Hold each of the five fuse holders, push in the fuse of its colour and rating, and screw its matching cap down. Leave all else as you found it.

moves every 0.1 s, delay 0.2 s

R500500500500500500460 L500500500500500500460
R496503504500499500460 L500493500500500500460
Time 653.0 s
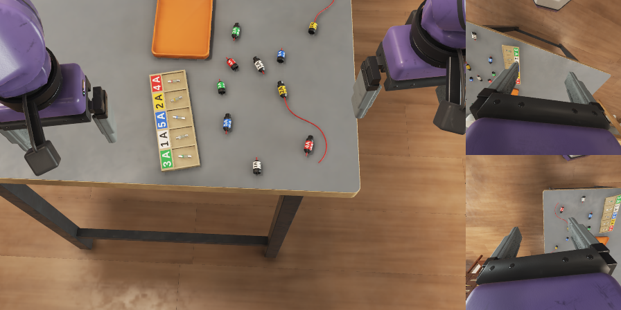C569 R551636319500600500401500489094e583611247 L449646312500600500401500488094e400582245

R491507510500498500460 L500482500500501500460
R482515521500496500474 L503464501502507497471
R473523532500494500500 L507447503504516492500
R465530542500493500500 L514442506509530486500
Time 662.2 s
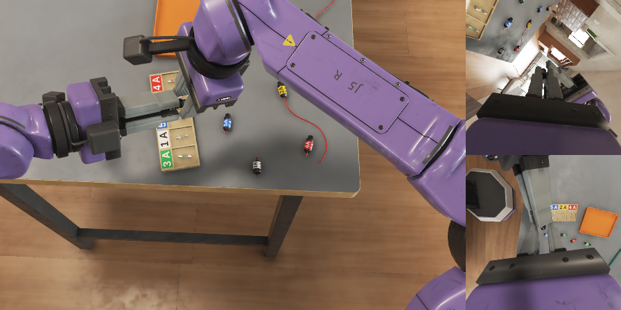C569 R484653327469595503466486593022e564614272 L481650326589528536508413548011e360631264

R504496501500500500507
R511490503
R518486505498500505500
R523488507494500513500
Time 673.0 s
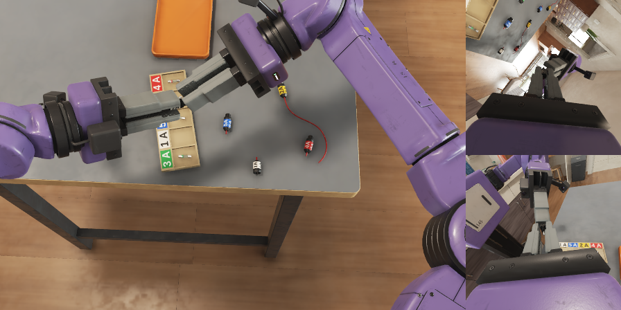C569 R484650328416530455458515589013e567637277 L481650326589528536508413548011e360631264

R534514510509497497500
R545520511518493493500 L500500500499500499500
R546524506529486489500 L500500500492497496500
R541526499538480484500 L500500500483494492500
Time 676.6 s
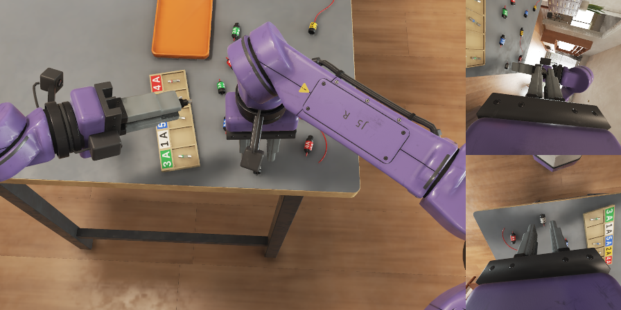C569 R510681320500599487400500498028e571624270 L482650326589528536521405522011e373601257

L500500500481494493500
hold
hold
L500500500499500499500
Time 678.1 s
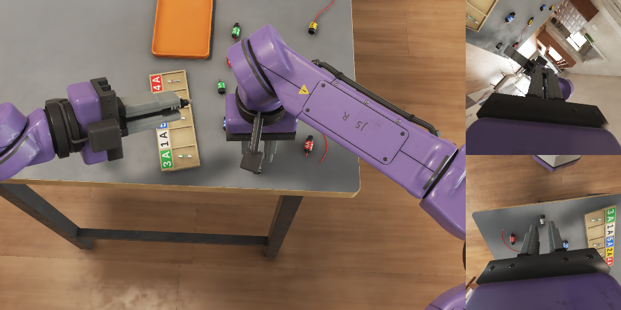C569 R510682320500599487400500498021e572624270 L482650326589527536502417556011e375600257

R500516500
R500514500
R500510500
R500507500
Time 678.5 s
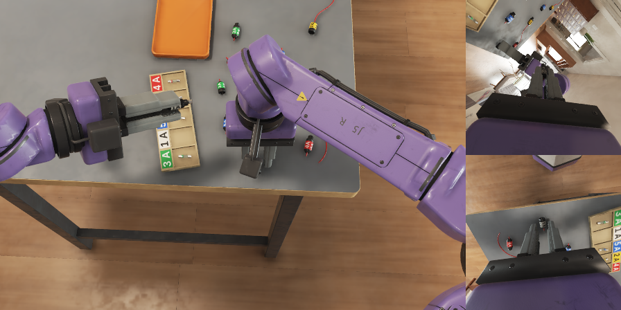C569 R510687320500599487400500499021e572626271 L482650326589527536502417556011e375600257

hold
hold
hold
hold
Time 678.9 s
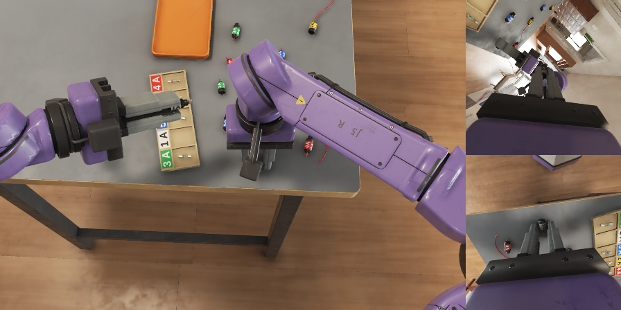C569 R510690320500599487400500499021e572627271 L482650326589527536503417556011e375600257

R500499500500500500479
hold
hold
hold
R500500499
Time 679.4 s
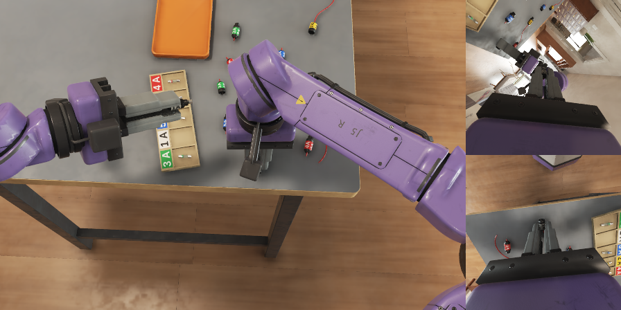C569 R510689320500599487400500499012e572627271 L482650326589527536503417556011e375600257

hold
hold
R500500500
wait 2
R500490500501501500500
R500478501502503501500
R498459505506511504500
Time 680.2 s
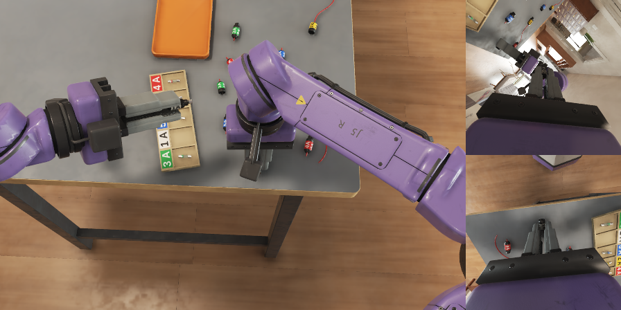C569 R510690320500599487400500499012e572627271 L482650326589527536502417556011e375600257

R497447509510521509500e514496484
R494444515515535517500
R493449520518547525500
R490458523517553533500
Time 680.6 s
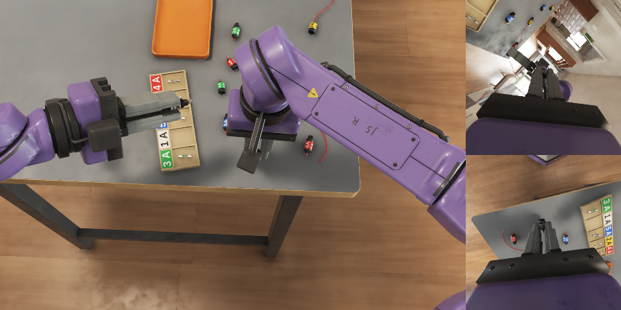C569 R509677322494600494401494512012e574625268 L482650326589527536502417556011e375600257

R487465523515555538500
R482470521512552542500
R478473518509548544500
R471476511506539541500
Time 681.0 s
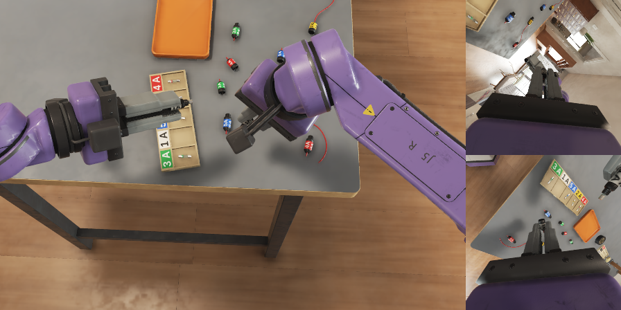C569 R506664328466591524429459557012e583630259 L482650326589527536503417556011e375600257

R466479504503529536500
R466484498502518524500
R471488495501509514500
R481493495
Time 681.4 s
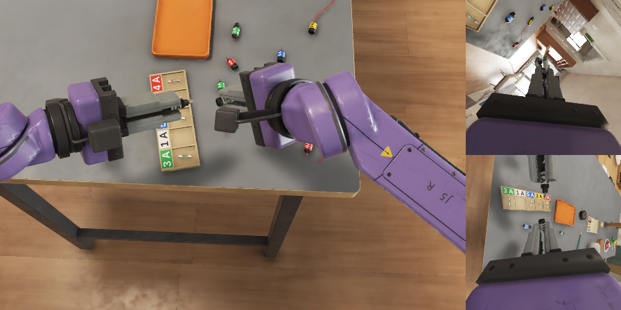C569 R497657332447570548481435574012e588635251 L482650326589527536503417556011e375600257

hold
hold
hold
R499500500
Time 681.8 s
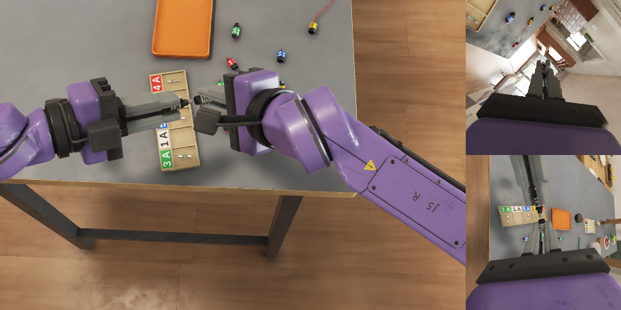C569 R491654331444565551490433574012e588635252 L482650326589527536502417556011e375600257

hold
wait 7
R499500499500501500500
R498499499
R496498498500501499500
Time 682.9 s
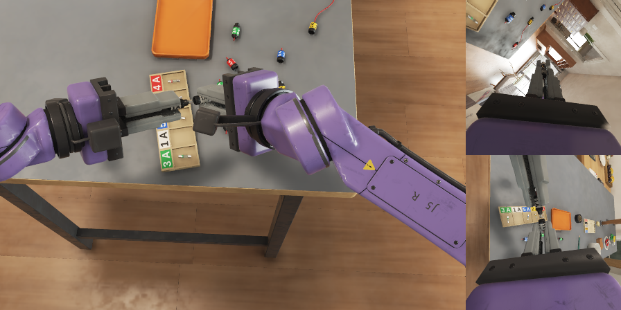C569 R491654331444565551490433574012e587635253 L482650326589527536503417556011e375600257

R494498498
R494498497
R494498498
R495498498
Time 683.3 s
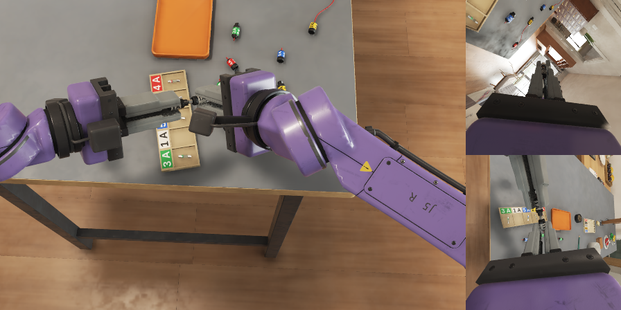C569 R490654330445565552491433574012e587634253 L482650326589527536503417556011e375600257

R495498498
R496499498
R496499498
hold
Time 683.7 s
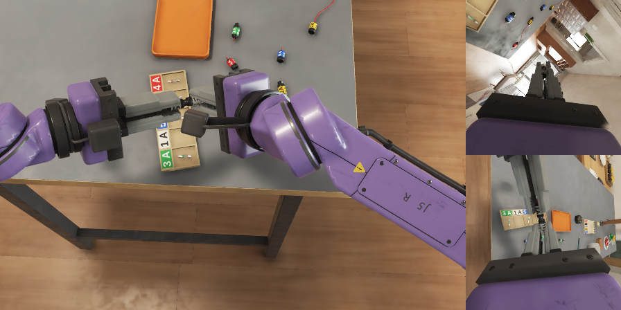C569 R489653330445565552490433574012e586634254 L482650326589527536503417556011e375600257

hold
hold
R498500499497499499500 L501500500521506509500
R498500499494498498500 L501500500543513517500
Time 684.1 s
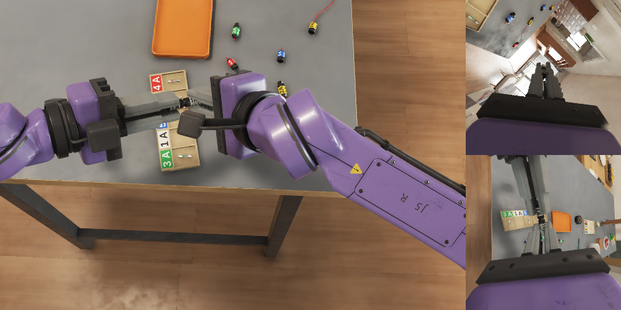C569 R488653329445566552490433574012e586633255 L481650326589527536503417556011e374600257

R499500499491497497500 L501500500561519525500
R498500499489497496500 L501501500568521527500
R499500500489497496500 L501501500570521528500
R499500499489497495500 L501501500571522528500
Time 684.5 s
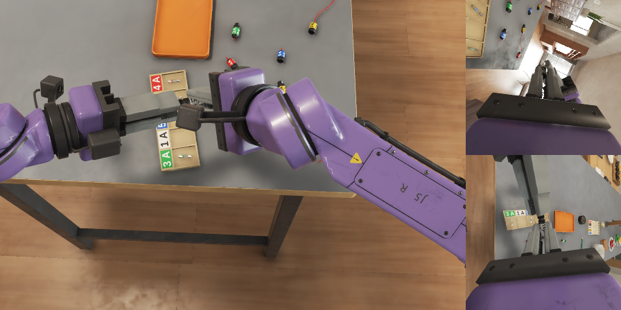C569 R488653329446570547488438578012e585633256 L481650326589527536523404516011e373601257

R499500499489497496500 L500500500571522529500
R499500499489497496500 L500500500571522529500
R499500499489497496500 L501500501571522529500
R499500500489496496500 L501500501570522528500
